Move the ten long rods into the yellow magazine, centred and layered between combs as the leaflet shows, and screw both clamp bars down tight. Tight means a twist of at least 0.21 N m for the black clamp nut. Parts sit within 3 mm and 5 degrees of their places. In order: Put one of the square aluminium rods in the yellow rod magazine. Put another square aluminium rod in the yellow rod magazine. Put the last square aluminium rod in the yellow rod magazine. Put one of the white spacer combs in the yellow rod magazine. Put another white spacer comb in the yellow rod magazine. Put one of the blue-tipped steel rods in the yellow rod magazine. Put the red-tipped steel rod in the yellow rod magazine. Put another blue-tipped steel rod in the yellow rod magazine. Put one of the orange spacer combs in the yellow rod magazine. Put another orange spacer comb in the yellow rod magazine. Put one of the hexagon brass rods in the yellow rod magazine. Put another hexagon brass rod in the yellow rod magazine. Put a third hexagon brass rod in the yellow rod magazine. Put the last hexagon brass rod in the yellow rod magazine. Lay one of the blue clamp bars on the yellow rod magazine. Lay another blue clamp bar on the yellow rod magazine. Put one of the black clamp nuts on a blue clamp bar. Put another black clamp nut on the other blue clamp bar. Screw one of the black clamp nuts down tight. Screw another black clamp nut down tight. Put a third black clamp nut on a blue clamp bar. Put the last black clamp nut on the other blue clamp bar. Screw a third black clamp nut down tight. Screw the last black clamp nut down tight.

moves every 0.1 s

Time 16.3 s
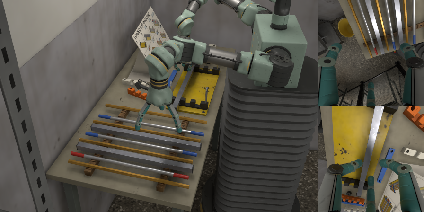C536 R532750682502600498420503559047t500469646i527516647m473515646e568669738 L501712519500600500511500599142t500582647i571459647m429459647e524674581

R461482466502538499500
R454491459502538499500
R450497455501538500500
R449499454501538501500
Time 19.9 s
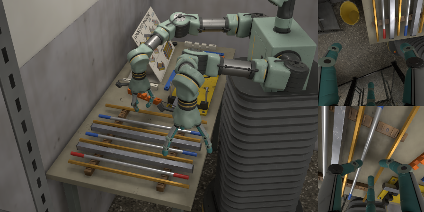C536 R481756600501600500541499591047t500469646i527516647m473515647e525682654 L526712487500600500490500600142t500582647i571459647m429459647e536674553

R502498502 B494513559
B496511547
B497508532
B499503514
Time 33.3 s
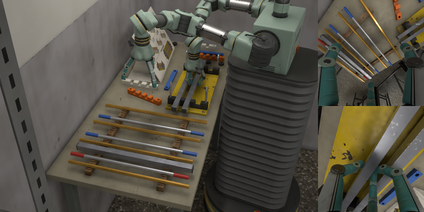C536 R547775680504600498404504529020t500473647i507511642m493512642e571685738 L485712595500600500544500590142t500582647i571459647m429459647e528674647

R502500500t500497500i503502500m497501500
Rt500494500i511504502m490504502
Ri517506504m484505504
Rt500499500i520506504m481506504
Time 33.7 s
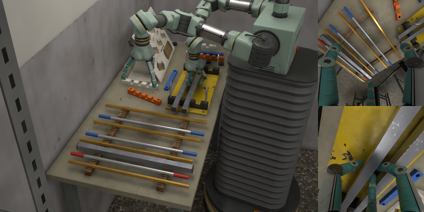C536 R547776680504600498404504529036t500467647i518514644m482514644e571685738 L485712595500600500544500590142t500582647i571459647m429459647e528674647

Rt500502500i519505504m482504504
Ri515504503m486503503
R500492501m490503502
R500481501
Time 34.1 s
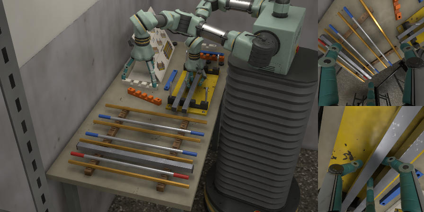C536 R547774680504600498404504529055t500470647i534516647m466516648e571684738 L485712595500600500544500590142t500582647i571459647m429459647e528674647

R505467508500504500500i502503500m498502500
R515458519501511500500i495499500m505499500
R526456535501520500500i492498499m508498499
R536460547501528500500i492498499m508498499
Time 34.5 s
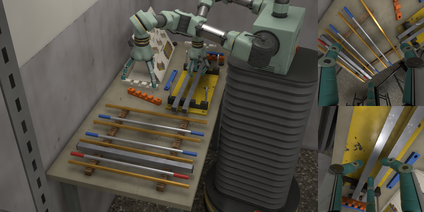C536 R552760688503600498410504544050t500470647i530516647m470516647e576674745 L485712595500600500544500590142t500582647i571459647m429459647e528674647

R541465555501532500500i495498499
R542467557502534500500
R542467556502534500500
R542467556502534500500
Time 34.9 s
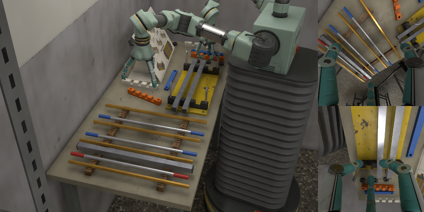C536 R568748709502600499437502578045t500470647i527515646m473516647e596666765 L485712596500600500544500590142t500582647i571459647m429459647e528674647

R542467556501534500500
R542468556501534500500
R542468556501534500500
R542468556501534500500
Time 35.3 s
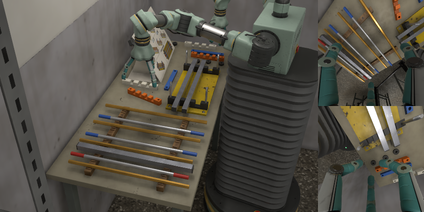C536 R583736730500600499476501597045t500470647i527515646m474516647e626662779 L485712596500600500544500590142t500582647i571459647m429459647e528674646

R541468554501533500500
R538470550501531500500
R531475542501526499500
R523480532501520499500
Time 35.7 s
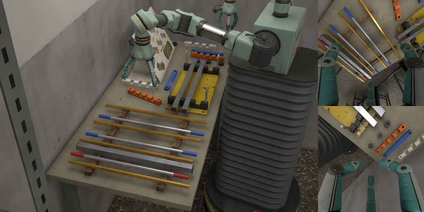C536 R596726748499600499514501599045t500470647i527515646m474516647e655665784 L485712596500600500544500590142t500582647i571459647m429459647e528674646

R516486522502513499500
R509491513502508499500
R505495506501504499500
R502497502
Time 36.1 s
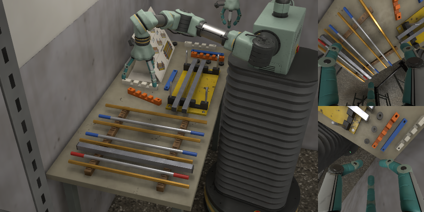C536 R600724753500600500524500597045t500470647i527515646m474516647e663666784 L485712596500600500544500590142t500582647i571459647m429459647e528674646

hold
hold
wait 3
R500498498
R499498497
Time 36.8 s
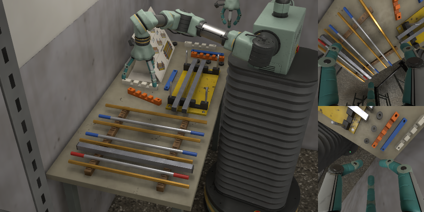C536 R600724753500600500523500597045t500470647i527515646m474516647e663666784 L485712596500600500544500590142t500582647i571459647m429459647e528674647

hold
hold
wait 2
L501499497
L501499495499501500500
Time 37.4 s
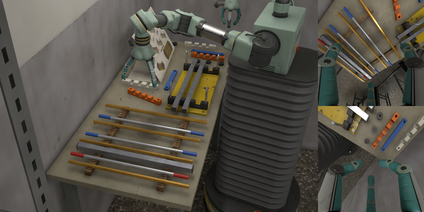C536 R599723753500600500523500597045t500470647i527515646m474516647e662666784 L485712595500600500544500590142t500582647i571459647m429459647e528674646

L500499492497503499500
L499498488495505498500
L499497484492507498500e495512495
L499496479490509497500e494514493
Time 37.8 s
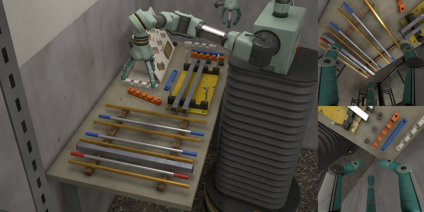C536 R599723753500600500523500597045t500470647i527515646m474516647e662666784 L485711591502600492550506586142t500582647i571459647m429459647e527675645

L499496476489510496500e493516491
R501499499 L499494473487512494500e493516490
L499493470485514493500e491518487
L499490467483516491500e491520486
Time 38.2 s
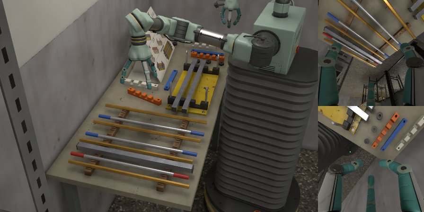C536 R599724753500600500523500597045t500470647i527515646m474516647e662666784 L484709581507596475564515575142t500582647i571459647m429459647e524681642

L499489466482517489500e492524486
L499485465480518486500e492525484
L499483464479519482500e492527481
L499481464477520478500e493528481
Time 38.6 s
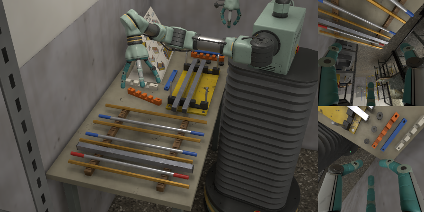C536 R599724753500600500523500597045t500470647i527515646m474516647e662666784 L484703567515584448583517553142t500582647i571459647m429459647e521689636

L497477466476520475500e494529479
L496475469475520471500e495531478
L495472473474519467500e496533476
L493471478473518462500e497534475
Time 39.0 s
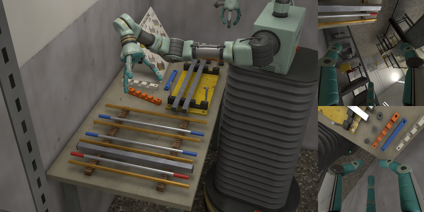C536 R599724753500600500523500597045t500470647i527515646m474516647e662666784 L482693556525555420596495527142t500582647i571459647m429459647e519700628

L491470484472515457500e499536472
L487470490471512453500e500536468
L483473498471509449500e502536467
L479477506470504446500e505535466
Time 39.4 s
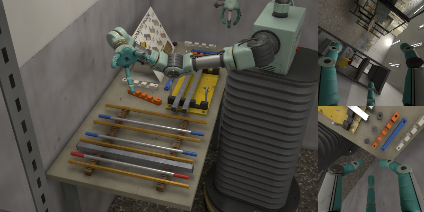C536 R599723753500600500523500597045t500470647i527515646m474516647e662666784 L476681553530503405582448524142t500582647i571459647m429459647e519713617

L476483515468499443500e507535466
L472492522466494441500e509535464
L470500530463488442500e511533462
L473497541455481451500e511525461
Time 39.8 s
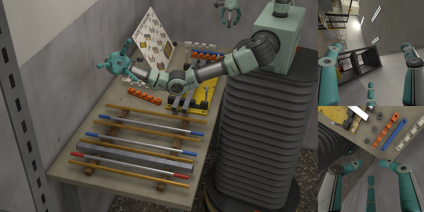C536 R599723753500600500523500597045t500470647i527515646m474516647e662666784 L465677563518443420527424560142t500582647i571459647m429459647e522726604

L482484555446480467500e506514462
L491476567441483482500e502503465
L495481575440487491500e500496467
L497496578440488495500
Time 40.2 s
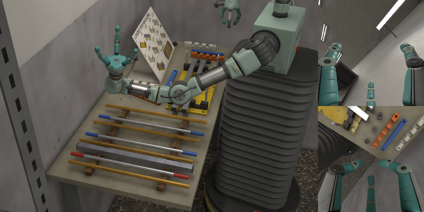C536 R599723753500600500523500597045t500470647i527515646m474516647e662666784 L461670590511402483495483598142t500582647i571459647m429459647e524730591

L500508576442483500500
L509509568447475510500
L518504556455469522500
L523502544463467532500e494474474
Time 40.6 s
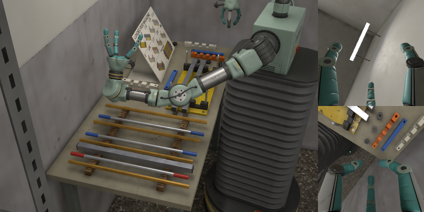C536 R599723753500600500523500597045t500470647i527515646m474516647e662666784 L463674616517415549461540583142t500582647i571459647m429459647e524726579

L524505535469469539500e495472475
L522511528472472543500e495472478
L519520522473476545500e497473479
L516526515474479546500
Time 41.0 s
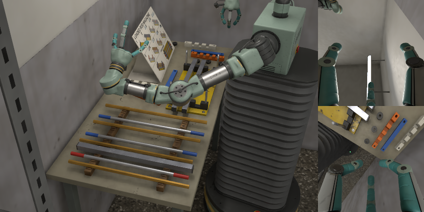C536 R599723753500600500523500597045t500470647i527515646m474516647e662666784 L471682627530452582417529547142t500582647i571459647m429459647e523717570

L513532506475483547500
L509536498476487547500
L506539490476492546500
L503540483476496545500
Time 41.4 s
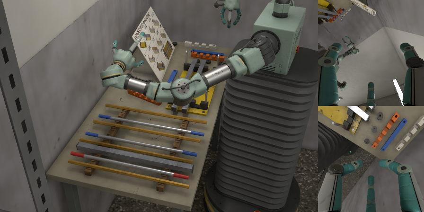C536 R599723752500600500523500597045t500470647i527515646m474516647e662666784 L473697626531498595406486530142t500582647i571459647m429459647e524710561

L501540476476499544500
L500539469476502543500
L499538463477506540500
L499536458477509537500
